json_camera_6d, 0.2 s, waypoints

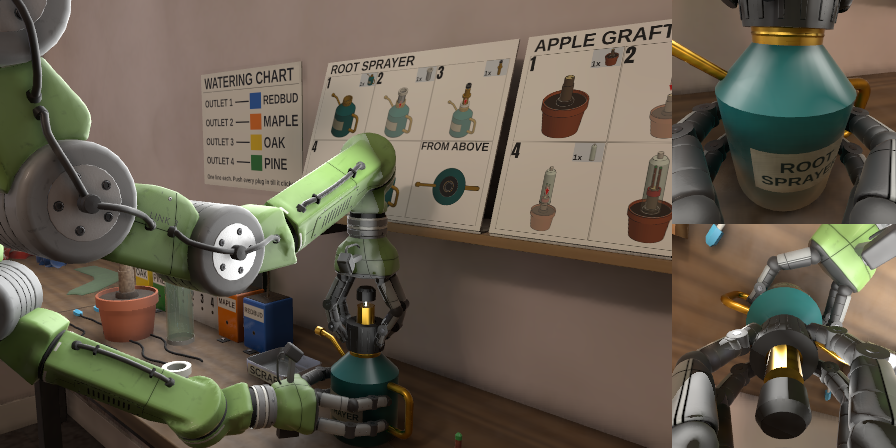R 45 164 887, -1 99 15, -92 -6 39, 39, tips 20 -27 146, 18 28 146, -18 27 145, -18 -26 145. L 42 267 901, 91 5 42, 41 14 -90, 94, tips 18 55 147, 18 -55 147, -18 -55 147, -18 55 147. Base. Camera 455, 0 -99 -15
{"right": {"position": [0.045, 0.164, 0.887], "rotation": [-0.394, 0.137, -0.909, -0.919, -0.065, 0.389], "gripper": 0.039, "thumb": [0.020, -0.027, 0.146], "index": [0.018, 0.028, 0.146], "middle": [-0.018, 0.027, 0.145], "ring": [-0.018, -0.026, 0.145]}, "left": {"position": [0.042, 0.267, 0.901], "rotation": [0.101, -0.989, -0.110, 0.406, 0.142, -0.903], "gripper": 0.094, "thumb": [0.018, 0.055, 0.147], "index": [0.018, -0.055, 0.147], "middle": [-0.018, -0.055, 0.147], "ring": [-0.018, 0.055, 0.147]}, "base": [0.000, 0.000, 0.000]}

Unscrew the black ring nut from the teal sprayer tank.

{"right": {"position": [0.045, 0.162, 0.886], "rotation": [0.127, 0.146, -0.981, -0.992, 0.012, -0.127], "gripper": 0.024, "thumb": [0.018, 0.004, 0.132], "index": [0.019, -0.016, 0.123], "middle": [-0.017, -0.015, 0.124], "ring": [-0.017, 0.014, 0.125]}, "left": {"position": [0.041, 0.268, 0.902], "rotation": [0.099, -0.990, -0.104, 0.405, 0.136, -0.904], "gripper": 0.079, "thumb": [0.019, 0.022, 0.144], "index": [0.018, 0.000, 0.135], "middle": [-0.018, 0.000, 0.135], "ring": [-0.018, 0.000, 0.135]}, "base": [0.000, 0.000, 0.000]}
